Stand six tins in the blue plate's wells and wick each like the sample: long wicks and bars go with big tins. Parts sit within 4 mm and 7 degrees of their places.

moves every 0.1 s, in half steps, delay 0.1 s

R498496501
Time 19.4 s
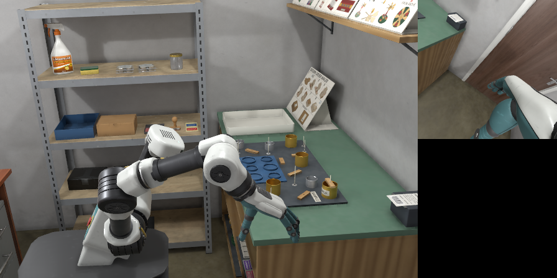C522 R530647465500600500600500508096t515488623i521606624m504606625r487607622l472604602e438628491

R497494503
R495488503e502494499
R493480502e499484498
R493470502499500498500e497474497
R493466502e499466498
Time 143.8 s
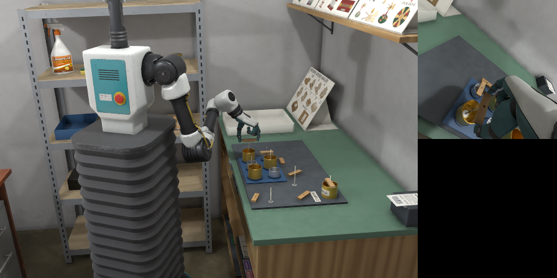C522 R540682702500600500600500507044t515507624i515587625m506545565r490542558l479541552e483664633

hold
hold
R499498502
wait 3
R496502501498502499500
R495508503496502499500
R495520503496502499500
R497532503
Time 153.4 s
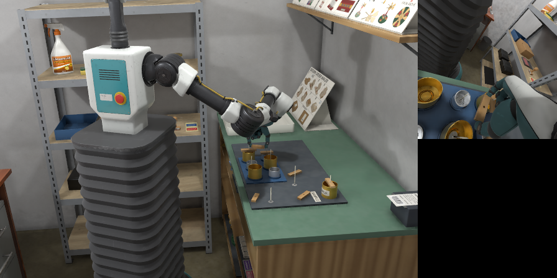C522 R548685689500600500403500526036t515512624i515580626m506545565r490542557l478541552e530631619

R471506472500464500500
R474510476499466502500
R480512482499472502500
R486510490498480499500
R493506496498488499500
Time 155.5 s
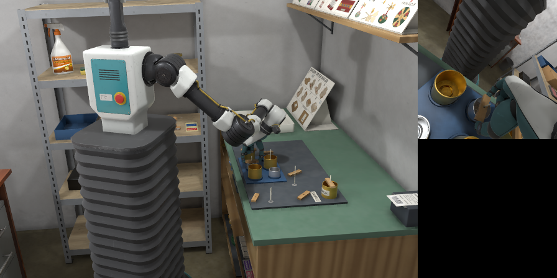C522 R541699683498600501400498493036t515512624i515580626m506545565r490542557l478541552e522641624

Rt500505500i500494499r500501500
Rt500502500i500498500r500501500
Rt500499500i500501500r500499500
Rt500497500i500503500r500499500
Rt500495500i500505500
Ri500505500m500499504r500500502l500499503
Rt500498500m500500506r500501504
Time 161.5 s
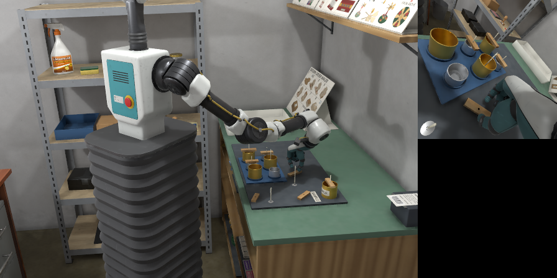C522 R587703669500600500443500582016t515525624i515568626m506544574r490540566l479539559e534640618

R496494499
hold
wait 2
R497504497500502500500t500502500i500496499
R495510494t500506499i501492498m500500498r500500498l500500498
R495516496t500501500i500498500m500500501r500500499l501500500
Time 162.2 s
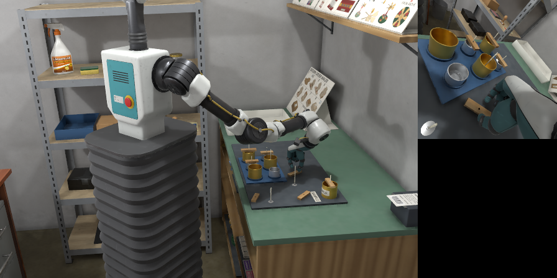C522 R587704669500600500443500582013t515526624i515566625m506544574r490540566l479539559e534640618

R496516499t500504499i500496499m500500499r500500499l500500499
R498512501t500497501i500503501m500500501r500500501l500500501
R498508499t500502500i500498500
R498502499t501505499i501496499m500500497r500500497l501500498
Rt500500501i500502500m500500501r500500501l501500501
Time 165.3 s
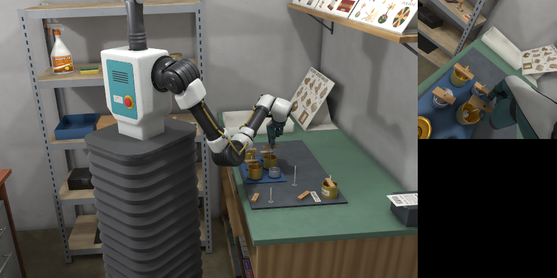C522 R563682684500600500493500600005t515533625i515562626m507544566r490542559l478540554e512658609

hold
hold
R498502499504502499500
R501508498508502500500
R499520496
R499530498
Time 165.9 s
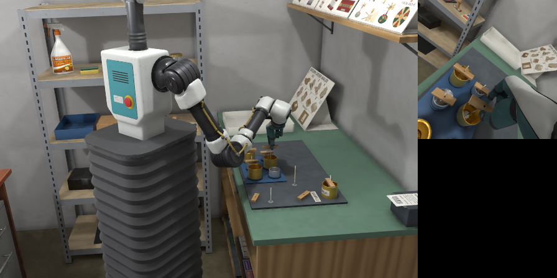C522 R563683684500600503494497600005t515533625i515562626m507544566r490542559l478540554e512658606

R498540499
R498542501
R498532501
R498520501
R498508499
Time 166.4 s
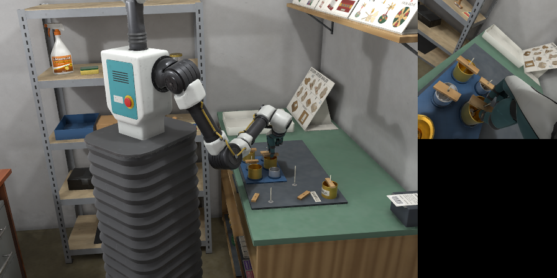C522 R563693684500600504494496600005t515533625i515562626m507544566r490542559l478540554e509659606

hold
hold
Rt500504499i500495499
Rt500501500i500498500
Rt500499500i500501500
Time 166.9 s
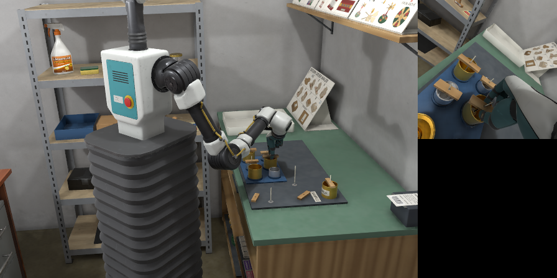C522 R563694683500600504494496600005t515533625i515562626m507544566r490542559l478540554e509659606

Rt500497500i500503500
Rt500496500i500504500
hold
Ri500501500m500500502r500500502l500500502
Rm500501504r500499504l501498503
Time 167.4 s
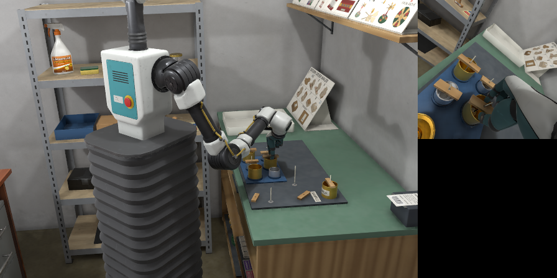C522 R563694683500600504494496600012t515528625i515567626m507544567r490542560l478540554e509659606

Ri500499499r500499505
R498490501496500499500m499501504r500499503l501499503
R498480501492500500500r500500502l500500502
R497470503r500500502
R498466501m500500502l500500501
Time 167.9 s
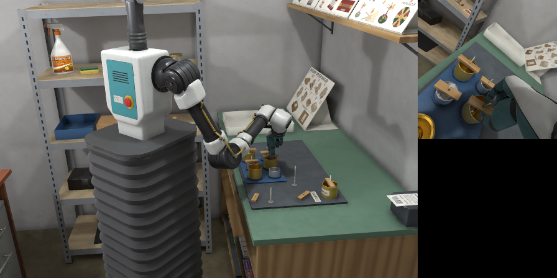C522 R563691684500600500494500600012t515528625i515566625m506545572r490540565l479539559e509659608

R498472499
R498480499
R498488501m500499501
hold
hold
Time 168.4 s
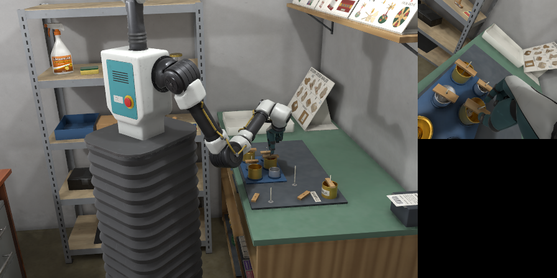C522 R563687684500600500494500600011t515528625i515566625m506544574r490540566l479539559e510658608

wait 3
R498498499
hold
hold
R498480501t500504499i500496500
R501466496
R513460477501498498500
R528470454500494500500t500504499i500498499r500500499
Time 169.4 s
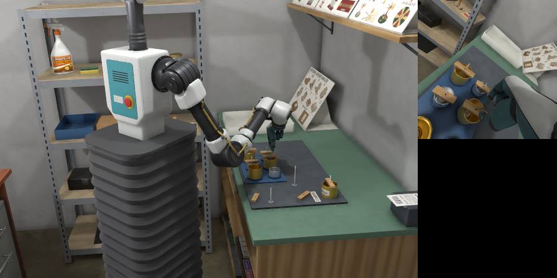C522 R564683683500600500494500600006t515532624i516563625m506544574r490540566l479539559e512658608

R537490440500492500500t500501500i500499500r499500500
R539510439500490500500t500502500i500497500r500500499
R526526456500492500500t500502499i500496499m500500497r500500497l500501498
R511530478500494500500t500498500i500501500m500500501r500500501l500501500
R500520494t500498501i500502501m500500501r500500501l500500501
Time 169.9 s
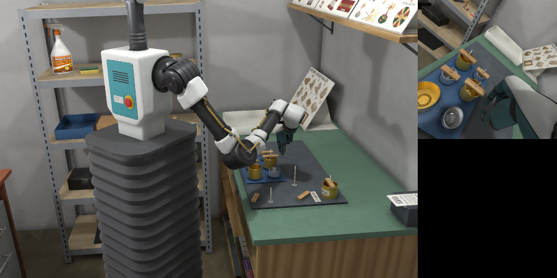C522 R573686670500600500487500599002t515534623i516559624m506544573r490540564l479539558e521652593

hold
hold
hold
hold
B497502499
B488507497
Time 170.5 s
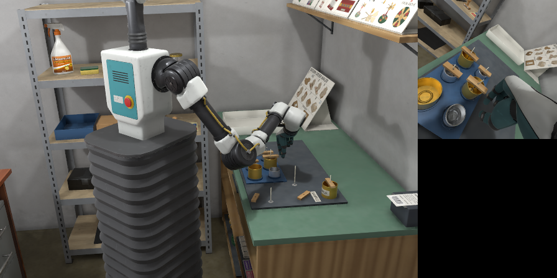C522 R572687669500600500486500599005t515532625i516561626m506544574r490540566l479539560e520652593

B475513495
B462520492
B453525490
B449528488
B449527488
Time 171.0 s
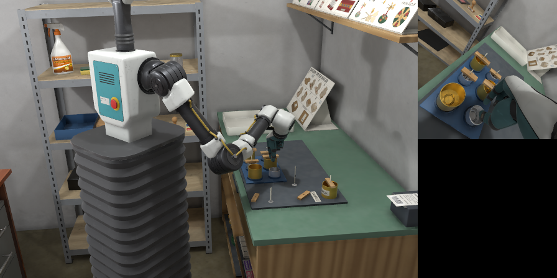C522 R554687658500600500489500599005t515532625i516561626m506544574r490540566l479539560e498652581

B454525490
B461521492
B472516493
B485508496
hold
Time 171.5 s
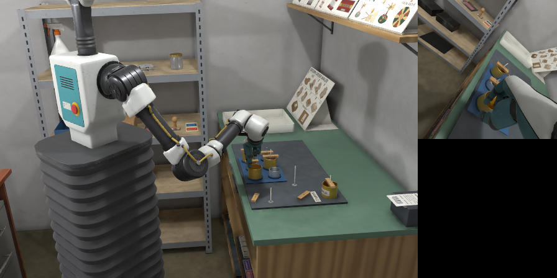C522 R533686646501600500492500600005t515532625i516561626m506544574r490540566l479539560e478652573

hold
R503500503
hold
hold
hold
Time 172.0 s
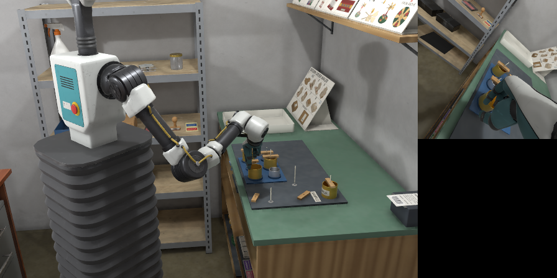C522 R535687646500600500492500600005t515532625i516561626m506544574r490540566l479539560e478652573

hold
hold
hold
R505498489500498500500
R511496476500496500500
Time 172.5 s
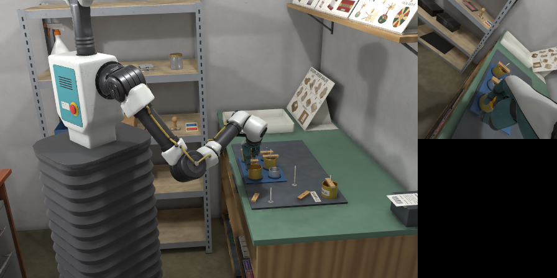C522 R534687646500600500492500600005t515532625i516561626m506544574r490540566l479539560e478652572

R521496458500494500500
R531496445500492500500
R539498432500490500500
R543498425500490500500
R545496419500488500500
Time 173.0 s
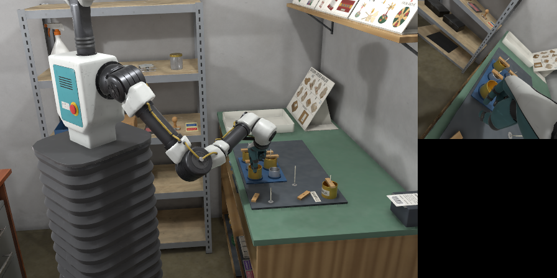C522 R542687633500600500485500599005t515532625i516561626m506544574r490540566l479539560e485643561

R544498421500488500500
R540504428500490500500
R533510439500492500500
R522516461500492500500
R511518478
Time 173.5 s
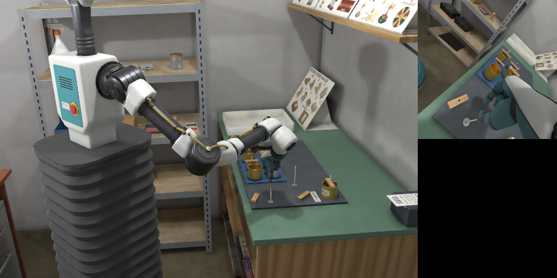C522 R552689616500600500477500597005t515532625i516561626m506544574r490540566l479539560e490635555

R502512492498498499500
R499502498
hold
hold
R498508501
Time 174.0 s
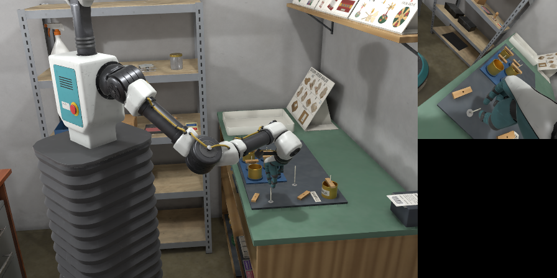C522 R554692613500600500475500597005t515532625i516561626m506544574r490540566l479539560e491635557

R498520501
R496524501
R498518499
R496510501
hold
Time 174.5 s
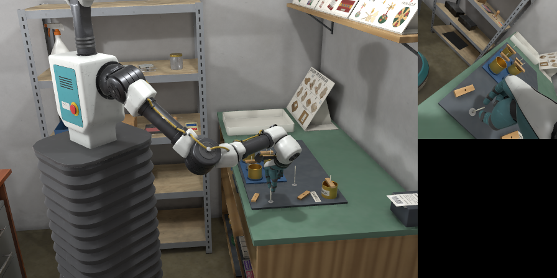C522 R554696612500600500475500597005t515532625i516561626m506544574r490540566l479539560e490637559

hold
R498496499
hold
Rt500506500i500494500
hold
Rt500506500i501494500
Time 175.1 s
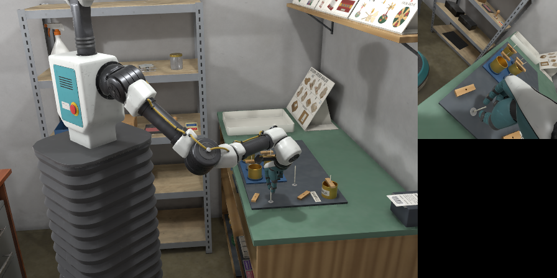C522 R554697612500600500475500597001t515535625i516558626m506544574r490540566l479539560e490637559

Rt500505500i501494500
R498488501t500505500
R497472503t500501499i500497499
R500456513500504500500t500501499m500500499r500500499l500500499
R504444530500512500500
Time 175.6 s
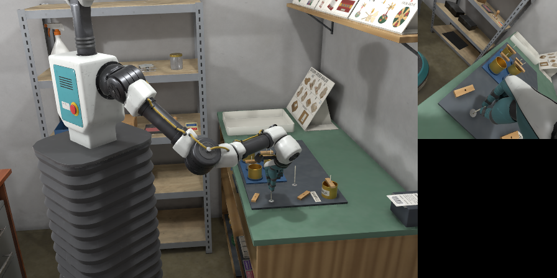C522 R554695613500600500475500597000t515539625i516554626m506544574r490540566l479539560e490637558

R510444557500520500500i500499499
R517454584500526500500m500500499r500500499
R520470602500528500500
R522482609501530498500
R522490607501530498500
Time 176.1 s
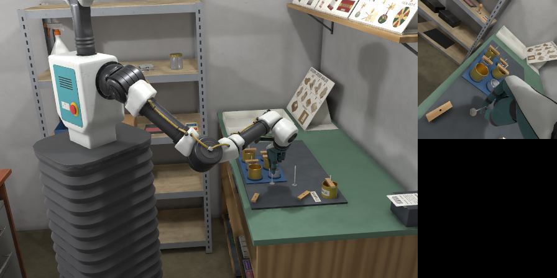C522 R557683631500600500495500600000t515539625i516554625m506544573r490540564l478539559e492641573

R522494607501530498500
R520496602501530498500
R516498592501526498500
R513502575501522498500
R508508550499516498500
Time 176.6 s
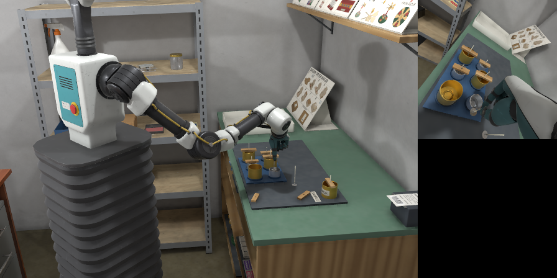C522 R563683657500600500520500598000t515539625i516554625m506544572r490540564l478539559e490641598

R504510528499510498500
hold
hold
hold
hold
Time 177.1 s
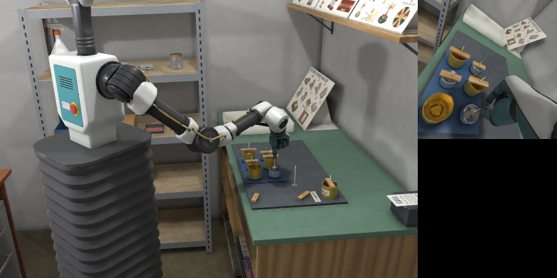C522 R564685663500600500526500597000t515539625i516554625m506544572r490540564l478539559e489641603

hold
R496500499
R496506499
R496516499
R496522499
R496528499
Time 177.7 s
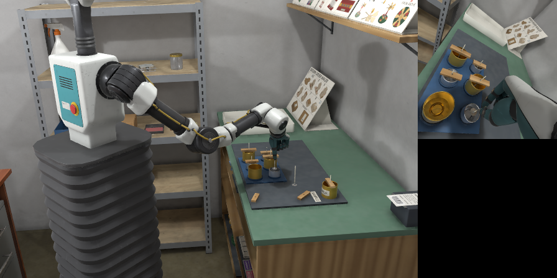C522 R564688662501600500526500597000t515539625i516554625m506544572r490540564l478539559e489641603

R498528499
R498522499
R498512501
R496506501
hold
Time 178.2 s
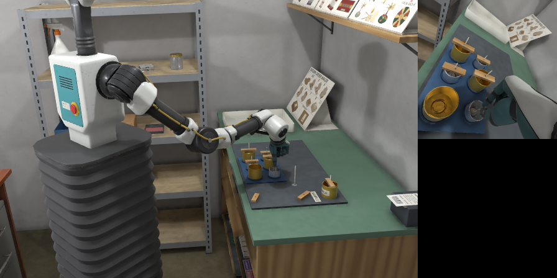C522 R564694662501600500526500597000t515539625i516554625m506544572r490540564l478539559e489641604

hold
hold
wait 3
R496494499
hold
hold
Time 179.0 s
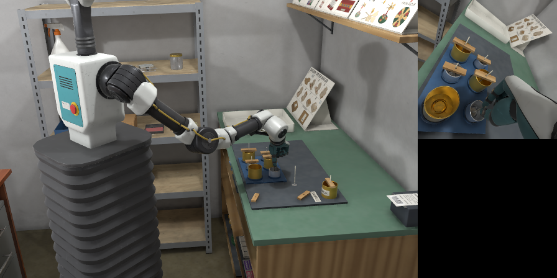C522 R564694662501600500526500597000t515539625i516554625m506544572r490540564l478539559e488642603

hold
Rt500501500i500499500
Rt500499500i500499500
Rt500498500i500502500
Rt500496500i499504500
Rt500494500i499506500
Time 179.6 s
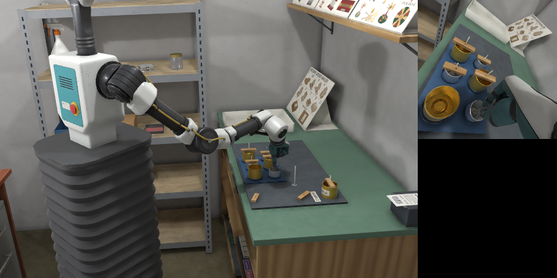C522 R564694662501600500526500597000t515537625i516555625m506544572r490540564l478539559e488642603

Rt500496500i499505500m500500501r500500501l500500501
hold
Rm500500501r500500501
R496488501i500501500m500500501r500500501l501500500
R496476501
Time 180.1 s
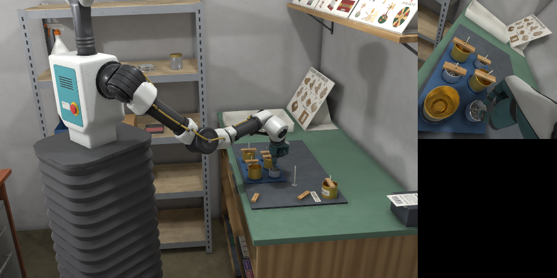C522 R564694662501600500526500597004t515533625i516560625m506544574r490540566l478539560e488642603

R504462493499502502500
R519454479499506502500
R536458463502512501500
R551474448500516500500
R558486440500518500500
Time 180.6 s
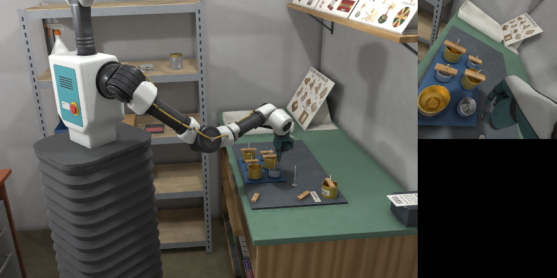C522 R571685656500600500533500594004t515533625i516560625m506544574r490540566l479539559e493638600

R554492443500516500500
R545496455500512500500
R531496467501508498500
R516496480501506498500
R505496489
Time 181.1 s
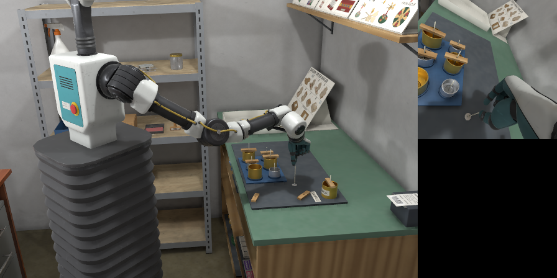C522 R582685645500600500542500591004t515533625i516560625m506544574r490540566l479539559e498632597

hold
hold
hold
R496508501
R496518501
R496522501
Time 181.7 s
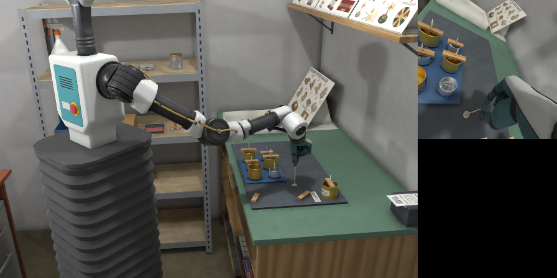C522 R583687645500600500543500590004t515533625i516560625m506544574r490540566l479539559e499631598

R498516501
R496508501
hold
R496496499
hold
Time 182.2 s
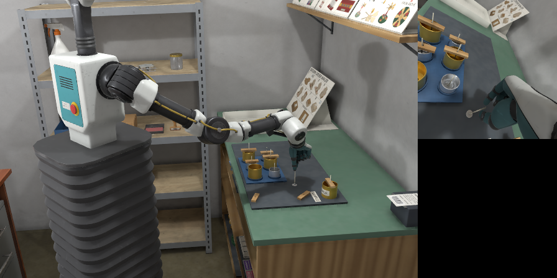C522 R582690645500600500543500590004t515533625i516560625m506544574r490540566l479539559e499631599

hold
R496498499
R496500499
hold
hold
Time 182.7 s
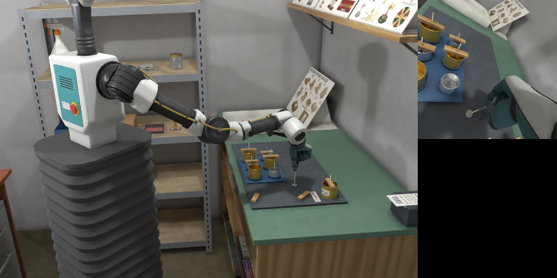C522 R583691645500600500543500590004t515533625i516560625m506544574r490540566l479539559e499631599

hold
Rt500506500i500496500
hold
Rt500506500i500495500
Rt500506500i500495500
Ri501495500
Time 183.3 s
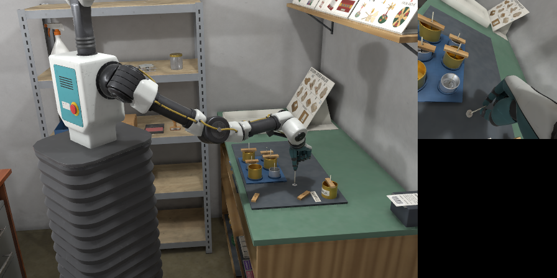C522 R583691645500600500543500590000t515540625i516555626m506544574r490540566l479539559e499631600

Rt500503499
R496488499t500502499m500500499r500500499
R496474501498500499500t500502499l500500499
R491454502m500500499
R482436505m500500499r500500499
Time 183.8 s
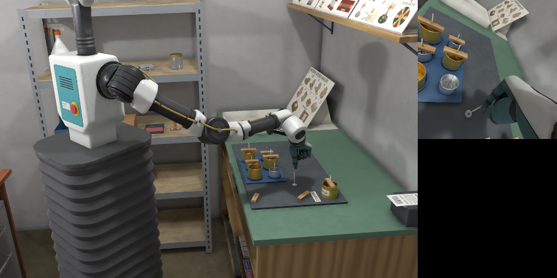C522 R582686645500600500543500590000t515543624i517553626m506544573r490540565l479539559e498632598

R465430513
R443434523
R422448531i500498499
R410468536
R405484539
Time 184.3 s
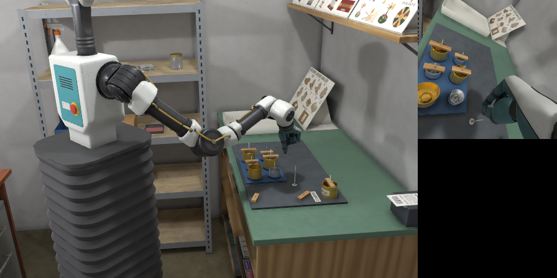C522 R568673651501600500543500590000t514542624i516554626m506544573r490540564l479539558e491642591

R404492540
R409498540
R419500534
R434502526
R453508517
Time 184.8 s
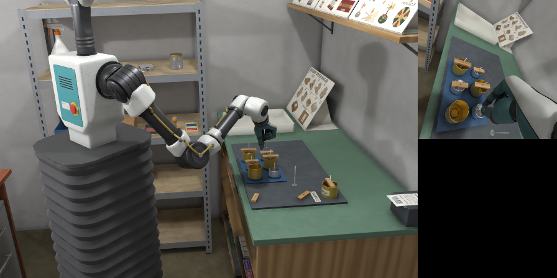C522 R546673660501600500543500590000t514542624i516554626m506544573r490540564l479539558e478652593

R474508511
R488504505
hold
hold
R510496495
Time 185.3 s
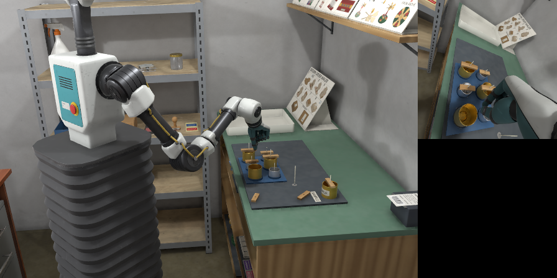C522 R543674661500600500543500590000t514542624i516554626m506544573r490540564l479539558e475654594

R529496488t501499500i500500499
R551496477t501494501i500504500m500500501r500500501l500500501
R567498470t500491500i499506500r500500502
R584496462t500492500i499506500m500500501
R591496460m500500501
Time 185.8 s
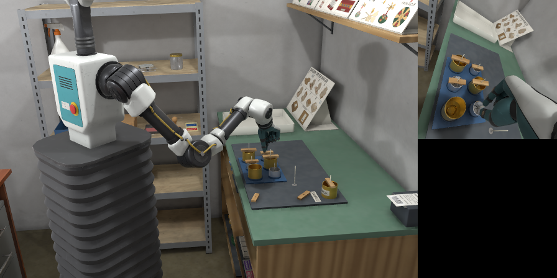C522 R555674656500600499542501591000t515536625i516558626m506544574r490540566l479539559e482650592

R596502460
R594510459
R579522465
R562534473
R536540484
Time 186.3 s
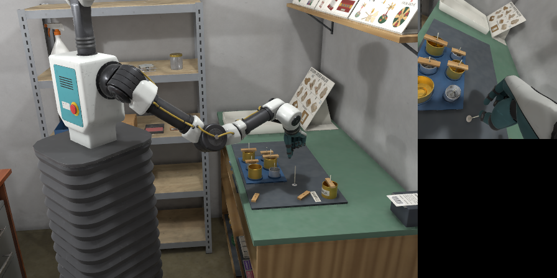C522 R579678646499600500543501591005t515533624i515561625m506544574r490540566l479539559e496636594

R515534492
R501520498
hold
hold
hold
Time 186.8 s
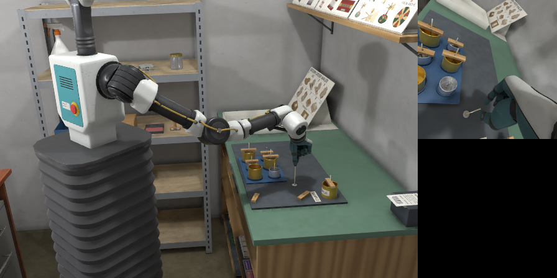C522 R583685645500600500543500590005t515533624i515561625m506544574r490540566l479539559e499631598

hold
R496508501
R496520501
R496522501
R496516501
R496508499
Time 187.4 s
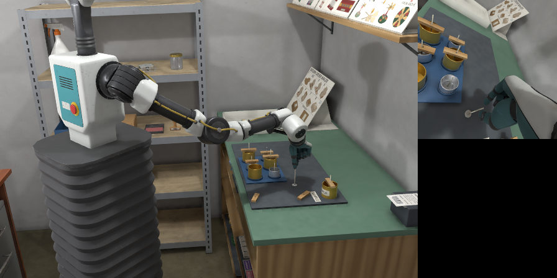C522 R583689645500600500543500590005t515533624i515561625m506544574r490540566l479539559e499631599

hold
hold
hold
R494498500
R494500500
hold
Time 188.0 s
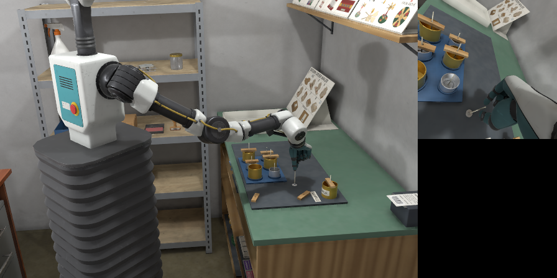C522 R583691645500600500543500590005t515533624i515561625m506544574r490540566l479539559e498631600

hold
hold
Rt500505500i500495500
hold
Rt500505500i501495500
Rt500505500i501495500
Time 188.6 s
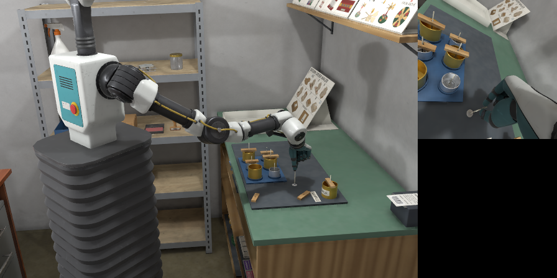C522 R582691645500600500543500590000t515537624i516557626m506544574r490540566l479539559e498631600

Rt500505500i501495500
Rt500505500i500495500
Rt500501499i500498499m500500499r500500499
Rl500500499
R496488499i500500499m500500498
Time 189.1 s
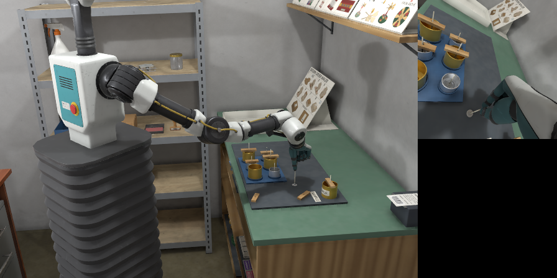C522 R582691645500600500543500590000t514538625i517552626m506544574r490540566l479539559e498631600

R496474499r500500499
R491456502
R482438505
R463430512
R442432520
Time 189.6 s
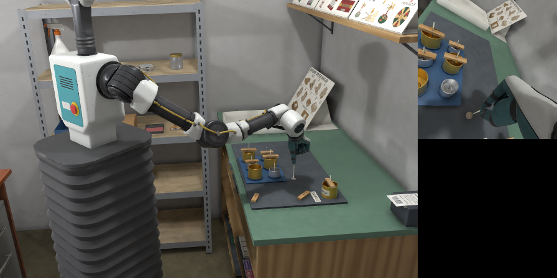C522 R579680646501600500543500590000t515537625i517551625m506544572r490540565l478539559e496635595

R422448529
R412468536
R405484539
R405492539
R409496538
